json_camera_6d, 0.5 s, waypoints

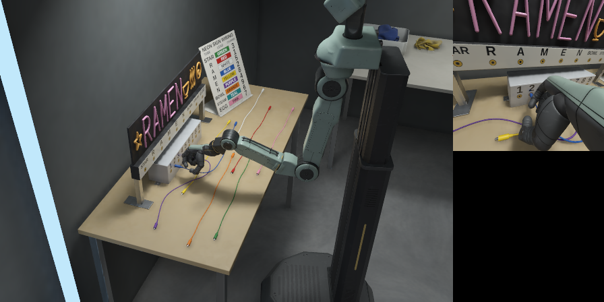R -168 85 2226, -42 85 30, -58 -51 64, 10, tips 22 36 129, 23 77 131, 8 52 89, -14 48 80. Base. Camera 2305, 0 -81 -59
{"arm": {"position": [-0.168, 0.085, 2.226], "rotation": [-0.700, -0.092, -0.708, -0.577, -0.511, 0.637], "gripper": 0.010, "thumb": [0.022, 0.036, 0.129], "index": [0.023, 0.077, 0.131], "middle": [0.008, 0.052, 0.089], "ring": [-0.014, 0.048, 0.080]}, "base": [0.000, 0.000, 0.000]}

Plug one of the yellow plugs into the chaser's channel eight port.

{"arm": {"position": [-0.171, 0.130, 2.227], "rotation": [-0.554, 0.001, -0.833, -0.759, -0.411, 0.505], "gripper": 0.010, "thumb": [0.022, 0.035, 0.129], "index": [0.023, 0.077, 0.131], "middle": [0.007, 0.053, 0.089], "ring": [-0.014, 0.048, 0.080]}, "base": [0.000, 0.000, 0.000]}
